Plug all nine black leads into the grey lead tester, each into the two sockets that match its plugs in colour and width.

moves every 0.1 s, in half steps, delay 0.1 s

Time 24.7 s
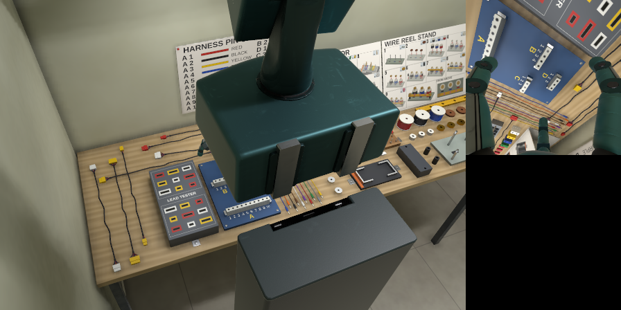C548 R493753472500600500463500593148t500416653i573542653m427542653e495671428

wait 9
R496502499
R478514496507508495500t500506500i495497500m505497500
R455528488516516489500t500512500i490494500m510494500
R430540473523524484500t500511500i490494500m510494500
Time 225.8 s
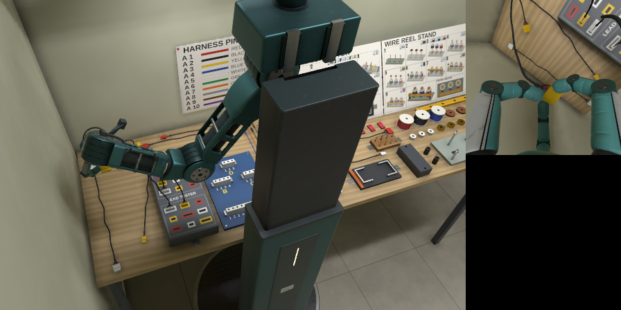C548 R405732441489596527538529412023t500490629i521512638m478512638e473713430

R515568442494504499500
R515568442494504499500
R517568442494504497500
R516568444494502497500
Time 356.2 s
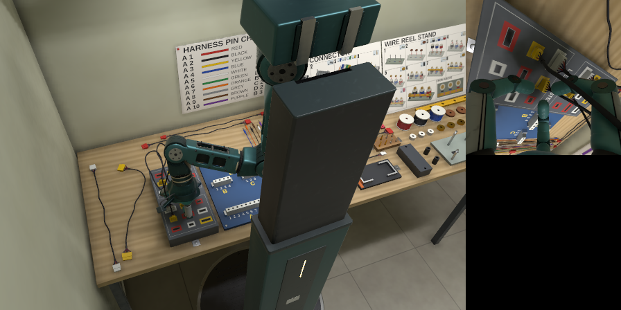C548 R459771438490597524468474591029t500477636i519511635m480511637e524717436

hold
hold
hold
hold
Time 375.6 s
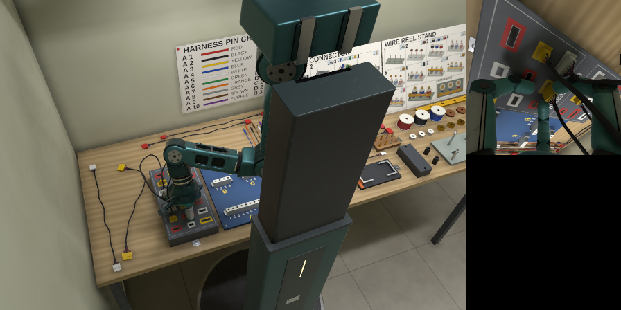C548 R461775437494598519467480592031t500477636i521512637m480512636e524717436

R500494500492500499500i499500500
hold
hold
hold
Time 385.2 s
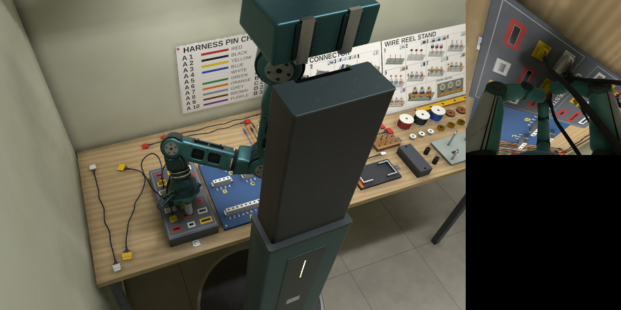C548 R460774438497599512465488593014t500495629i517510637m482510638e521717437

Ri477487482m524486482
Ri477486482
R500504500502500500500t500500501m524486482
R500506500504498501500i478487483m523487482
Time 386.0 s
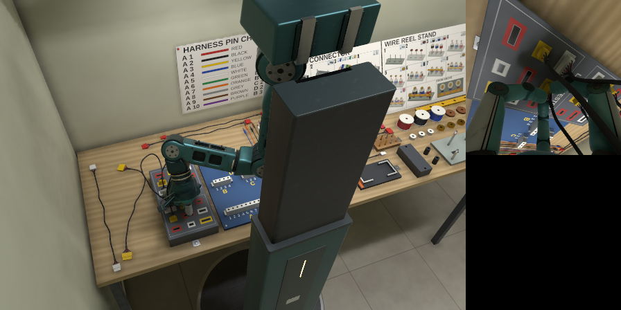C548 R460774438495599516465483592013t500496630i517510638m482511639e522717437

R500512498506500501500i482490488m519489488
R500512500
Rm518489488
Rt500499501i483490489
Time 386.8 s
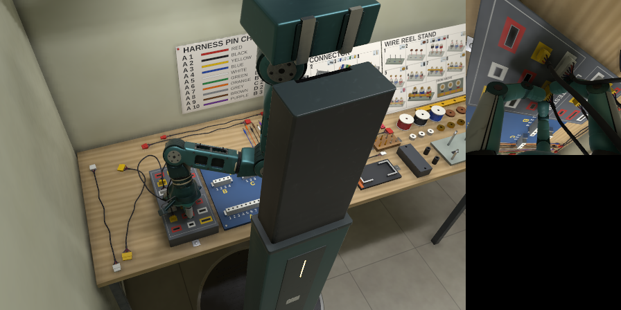C548 R460775438493598521465478591014t500494632i517510638m482510639e524717436

Rm518490489
hold
R502508500
R502512500m517490489
R502514500
R502516500
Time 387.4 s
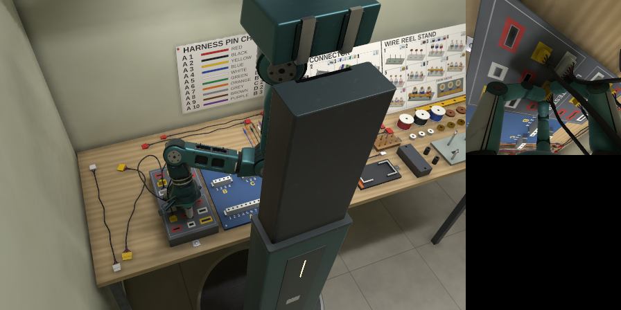C548 R460776438493598521465478591014t500494632i517510638m482510639e524717436

hold
R502514500
hold
hold
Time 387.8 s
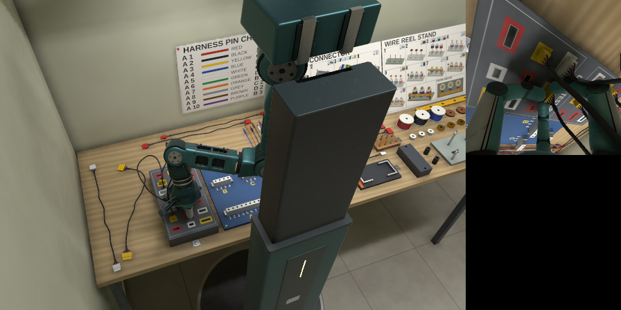C548 R460776438493598521465478591014t500494632i517510638m482511639e524717436

hold
hold
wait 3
R500512498
hold
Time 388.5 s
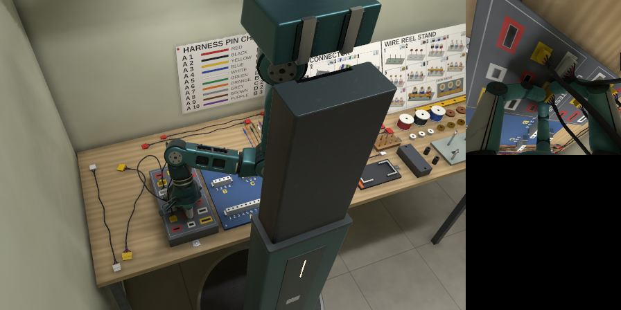C548 R460776438492598521466478591015t500494632i517510638m482511639e524717436

hold
hold
hold
Ri484491490
hold
hold
Rt500499500
hold
hold
Rt500501499i483490488m519489487
Rt500502499i482489488
Rt500502499i481489487m520489486
hold
Ri482490488m519489487
Rt500499500
Rt500499501i483490489m518489488
Rt500499501
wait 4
Rm518490488
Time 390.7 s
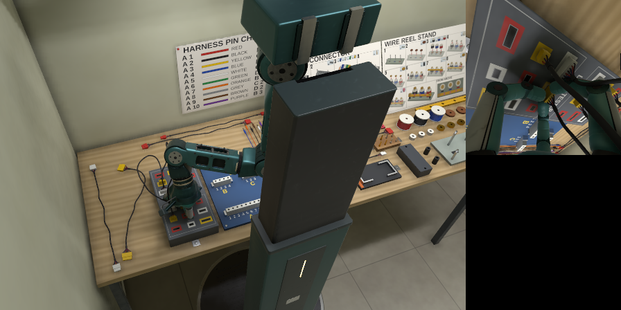C548 R460776438492598521466478591014t500494632i517510638m482511639e524717436

hold
hold
Ri484491489
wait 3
R500510498i483490489
R500506498500500500500
R503506496
R503504496500498498500
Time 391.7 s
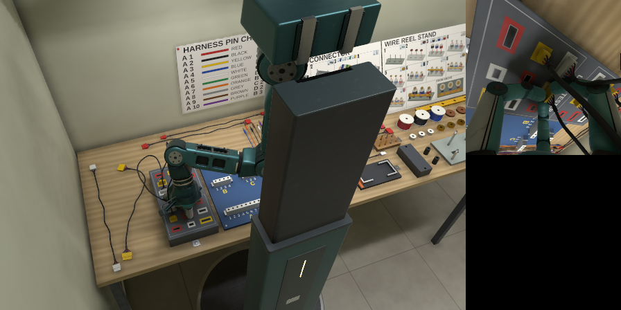C548 R460776438492597521466478591014t500494632i517510638m482511639e525717436

R503502496
hold
R502502498t500499500i484491489m517490488
hold
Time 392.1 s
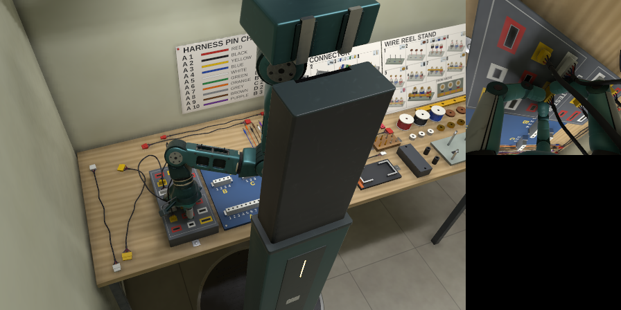C548 R460776438492597521466477591014t500494632i517510639m482511639e525717436

Ri484491490m517490489
Ri483490489m518490488
Rt500501500
R502502498t500497501i488493491m514492490
Rt500489503i496498495m505497494
R502500498t500485504i502501497m499501496
R502500498t500488503i503502498m498501497
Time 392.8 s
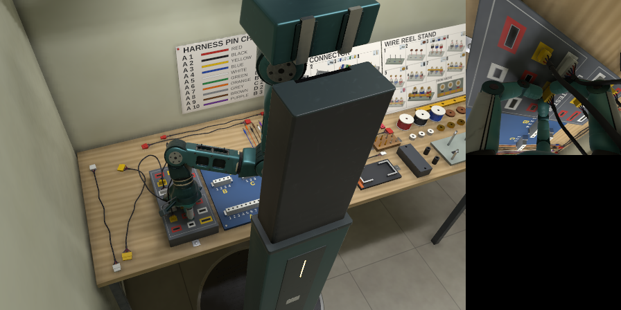C548 R461776438492597521465478591020t500486634i518510638m482510638e525717436

hold
Ri502501499
hold
hold
hold
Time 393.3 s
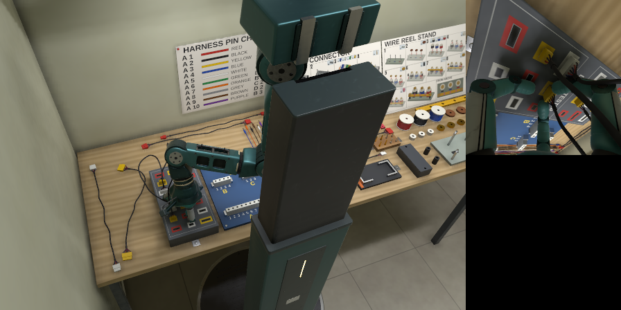C548 R461776437493598521465478591029t500477636i520512636m480511636e525717436

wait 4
R500494500i501500501
R500488502502502500500
R498486502504502501500
R498488502506502503500
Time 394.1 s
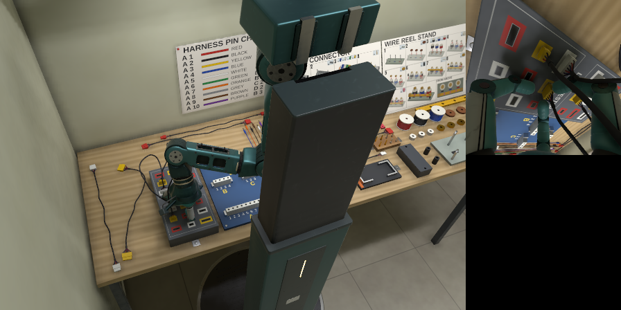C548 R461775438493597522466477591030t500477636i521512636m480511636e525717436

R499490504i499500500
R499494504502502500500
R500496502502502500500
hold
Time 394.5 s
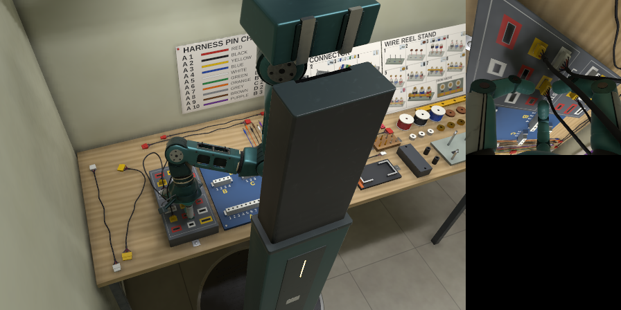C548 R460773438492597524468474591029t500477636i520512637m480511636e525717436

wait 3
Rt500505500i496497500m504498500
R500498498
Rt500504500i496497500m504498500
Rt500503500i496498500m504498500
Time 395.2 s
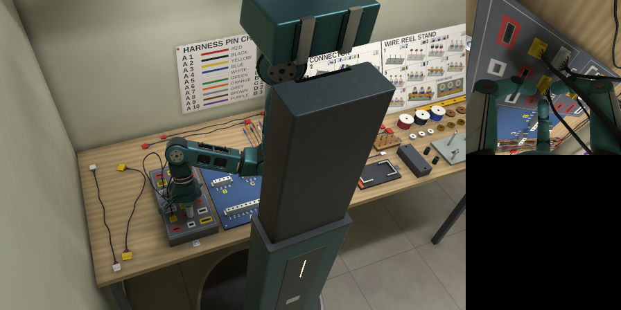C548 R460772438492597525468474591023t500481636i517510637m483510636e525717436

Rt500501499i497498498m503498498
Rt500506496i490494493m510494494
Rt500500499i499499500m501499500
Rt500504498i494497497m506497497
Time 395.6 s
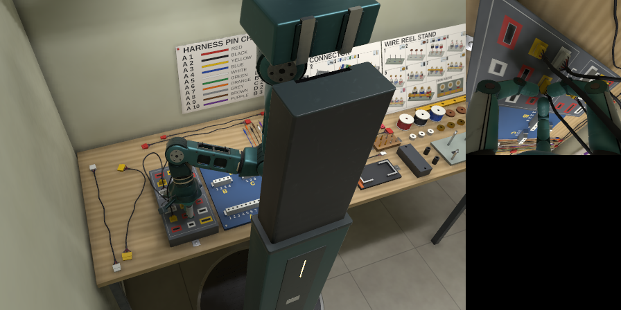C548 R461772438492597525468474591012t500485635i512507634m488507634e525717436

R500502500t500508496i489494492m511494492
R500506500t500499502i503502502m497501502
R500512500
R500512500t500495504
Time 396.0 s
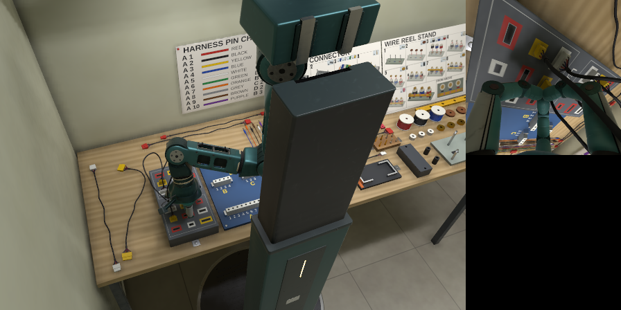C548 R460773438492597525468474591001t500490633i507504632m493504632e525717436

R500510502m497502502
R500510502i502501502
R502512502m498501502
R502516502i503502503m498501503
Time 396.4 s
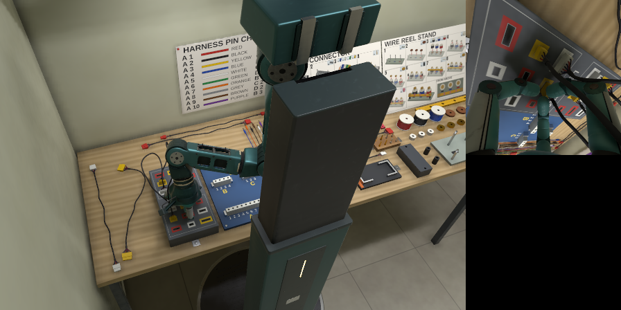C548 R460774438491596525468474591012t500485636i512507634m488507634e525717436

R502518502i503502504m498501504
R502518502
R500514502i504502505m497502505
R499516504
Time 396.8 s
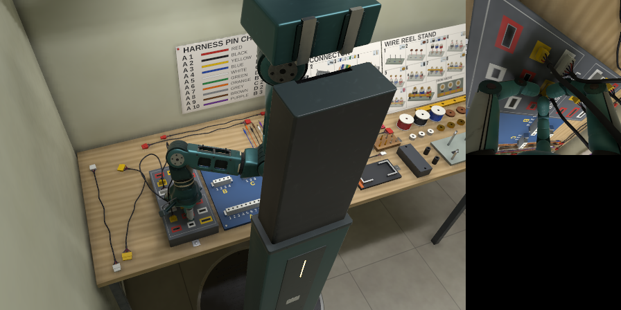C548 R461776438491596525468474591012t500485637i512507634m488507634e526717436

Ri504503506
R499508504m496502506
R499500504i505503507
R499494504m495503506
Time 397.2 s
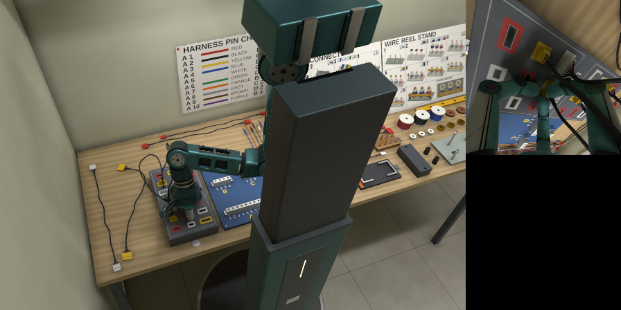C548 R461775438491596525468473591012t500485637i512507635m488507635e526717436

R499488504i506503505
R499490504
Rm499500500
Ri499499498m502499497
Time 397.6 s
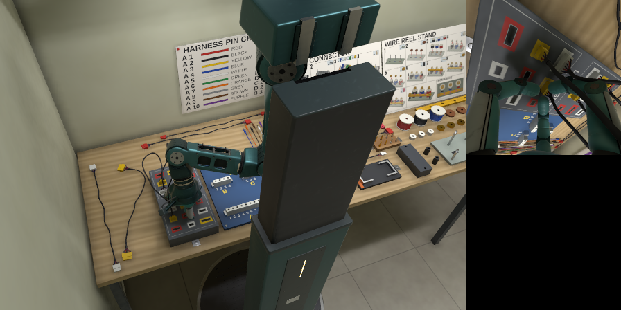C548 R461774438491596525468474591019t500485637i516509640m484509641e526717436

Ri497498496m503498496
hold
Ri498499498
R502498498
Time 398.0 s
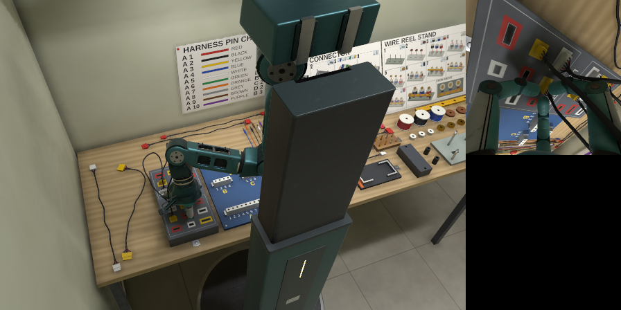C548 R461773438492597525468474591016t500485637i515508637m486508637e525717436

R503492496
R506490489
R512492478
R522494467
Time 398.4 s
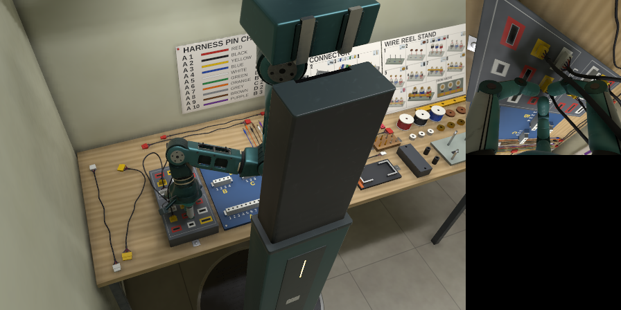C548 R461772437492597525468474591015t500485637i514508637m487508637e526717436

R538496460
R547494454
R551490446
R545480441
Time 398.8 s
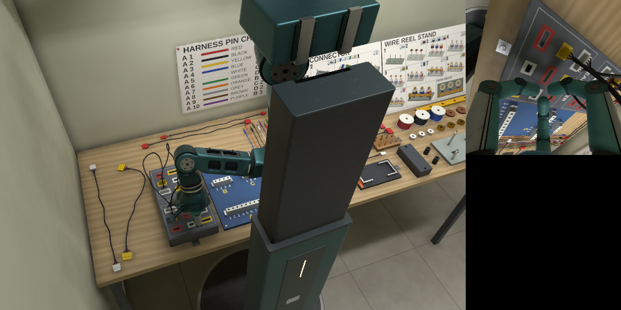C548 R468771428491596525468474591015t500485637i514508637m487508637e533716438

R531468441
R518462446
R508460459
R502470476
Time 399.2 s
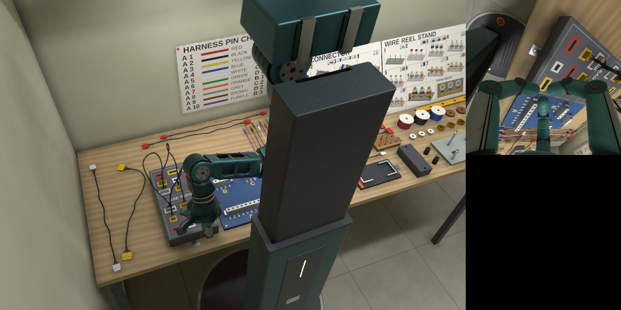C548 R476765416491596525468473591015t500485637i514508637m487508637e535716442

R500486490
hold
hold
hold
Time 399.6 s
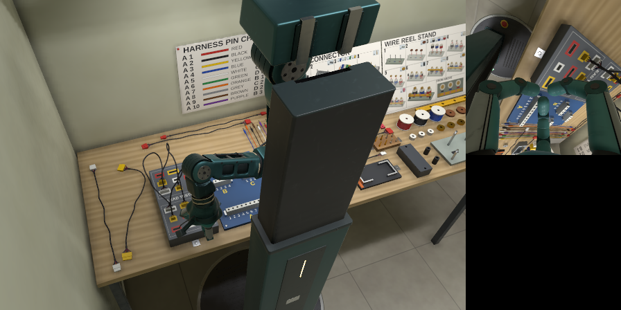C548 R476760413492597525468474591015t500485637i514508637m487508637e533716442

R482482507497510506500t500494500i504503500m495503500
R465462516496522509500t500489500i509505500m491505500
R449446523493532515500t500491500
R438434529490540519500
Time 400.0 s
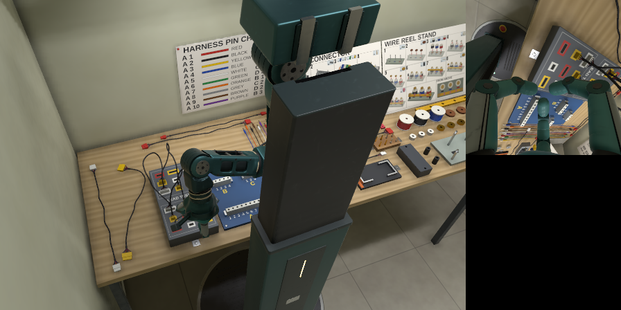C548 R472756414490597524476475594025t500479637i517510637m482510637e532716440

R433428534490540523500
R434428537491534525500
R436430541493528525500
R436434547495522526500
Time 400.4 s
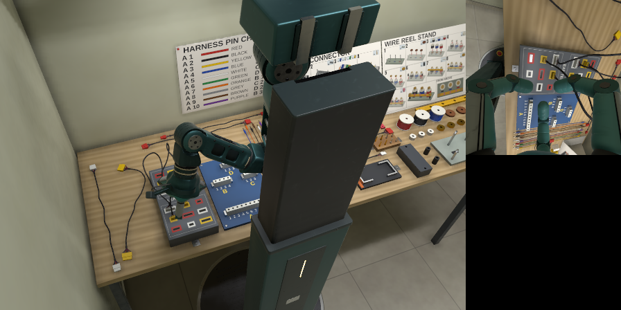C548 R458741421481596520507481598035t500474637i523513637m478513637e526717437

R439446558501512527500
R441460568507502528500
R451474578515490529500
R467484579524480527500
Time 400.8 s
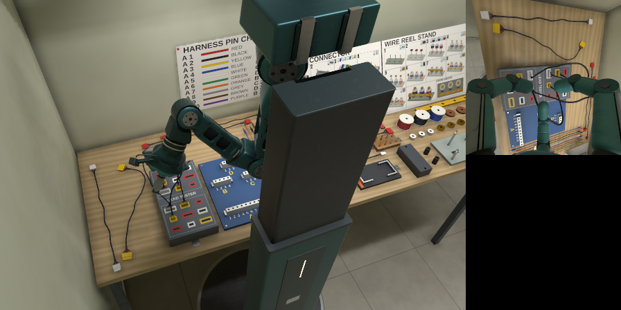C548 R444729434464591522520484597035t500474637i523513637m478513637e518717437

R482492564525480521500
R492496545519486516500
R496498524511492508500
hold
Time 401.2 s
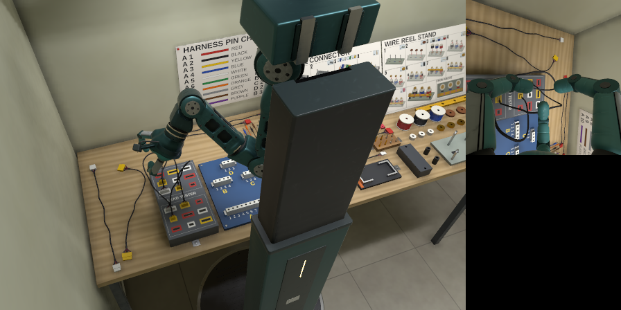C548 R439727448447580529511472595035t500474637i523513637m478513637e521717437

hold
hold
B501500500
R502500500 B509500500
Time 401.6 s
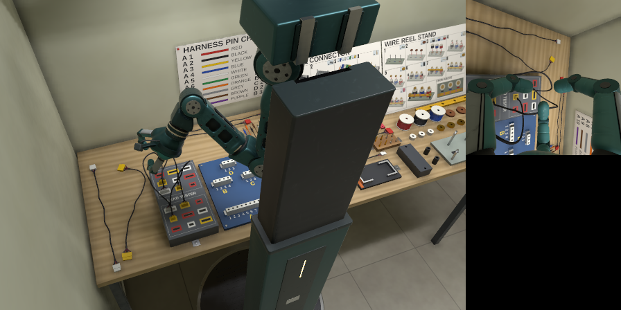C548 R438726449446579530510471595035t500474637i523513637m478513637e521717437

B523500500
B534500500
B535500500
B525500500
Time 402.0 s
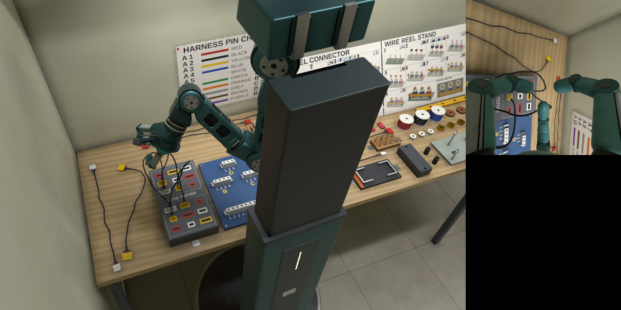C548 R436726456446578530510470595035t500474637i523513637m478513637e518717445

hold
hold
hold
hold
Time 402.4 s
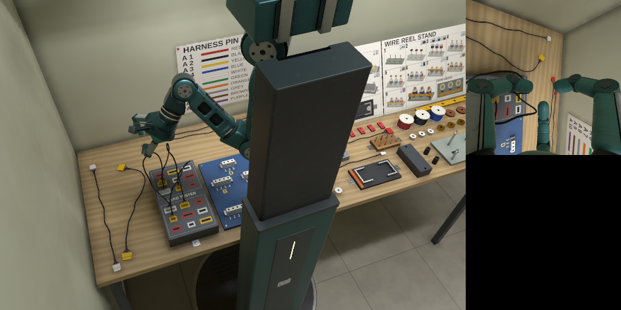C548 R433727464446579529510471595035t500474637i523513637m478513637e516717451

hold
hold
hold
hold
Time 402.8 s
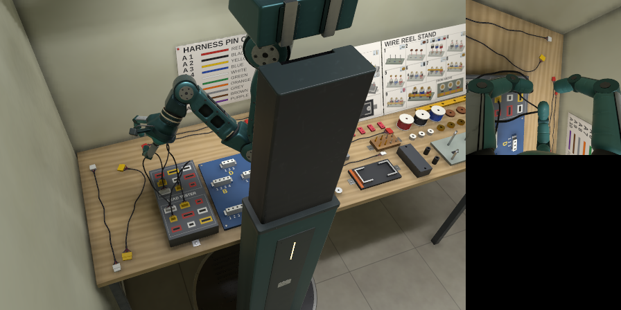C548 R433727463446579530510471595035t500474637i523513637m478513637e516717450

hold
hold
R499504526504498501500
R496508554508498503500
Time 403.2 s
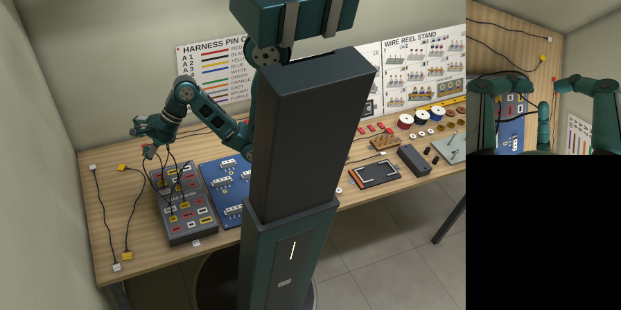C548 R433726462446579530510471595035t500474637i523513637m478513637e516717450

R494516576509498504500
R492524588512498500500
R487534591509496498500
R482544588505494495500
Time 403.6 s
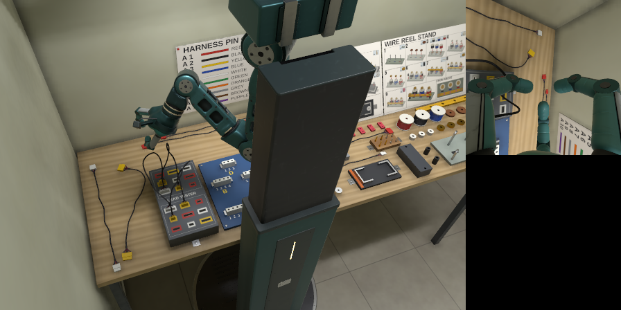C548 R432730478444576534509465593035t500474637i523513637m478513637e515717451

R479558582499494492500
R478566575496492489500
R481574568494492489500
R485580558492492488500
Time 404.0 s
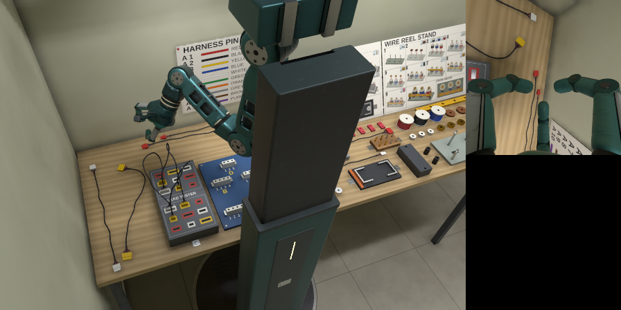C548 R428742496446579531501464593035t500474637i523513637m478513637e507716458

R489584551492492490500
R491588547491494492500
R494590544493494493500
R497586540493494493500
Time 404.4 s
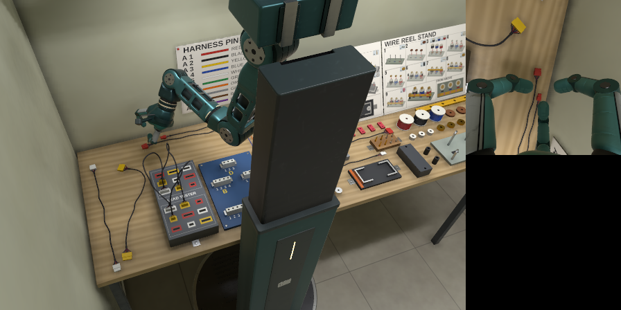C548 R425761508450584522493471595035t500474637i523513637m478513637e500714467

R501564529495496495500
R503540517498498498500
R502518509
hold
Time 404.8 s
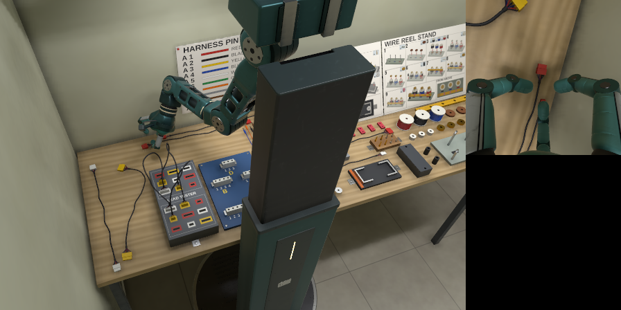C548 R425775514453586517489475596035t500474637i523513637m478513637e495711474

hold
R500500498
R496504499
R476524500498498500500
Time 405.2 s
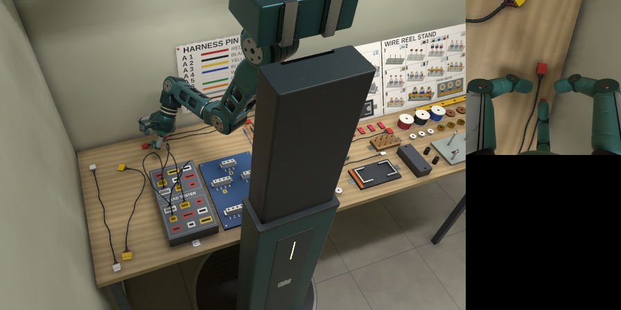C548 R425776514453586518489474596035t500474637i523513637m478513637e495711474

R455544502
R455546502
R467536500
R486524501
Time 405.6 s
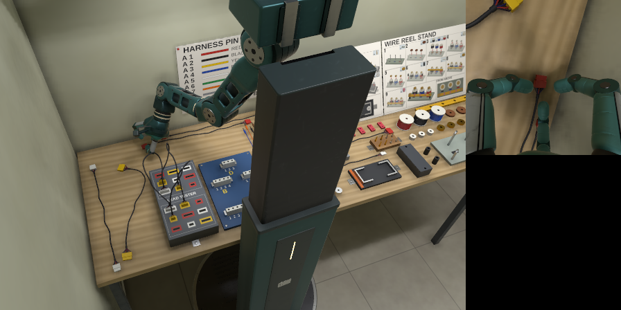C548 R418783515453587517488475596035t500474637i523513637m478513637e487706479

R498512500
R502506498
R500504500
hold
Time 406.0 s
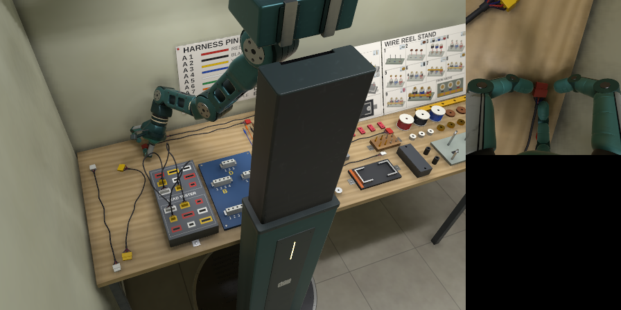C548 R416787515453587517488475596035t500474637i523513637m478513637e484704481

hold
R506502487
R513502474
R516502466
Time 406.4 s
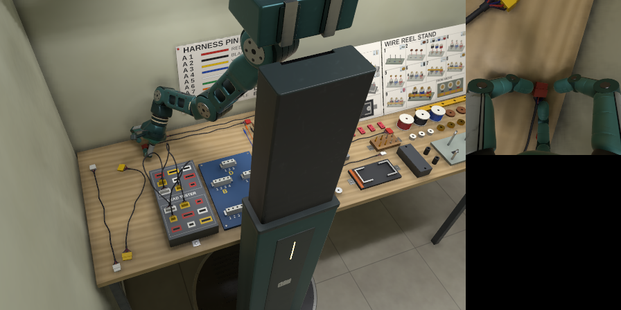C548 R416787514453587517488475596035t500475636i523513637m478513636e485705480

R519502465
R517502464
R514502470m499501500
R507500483
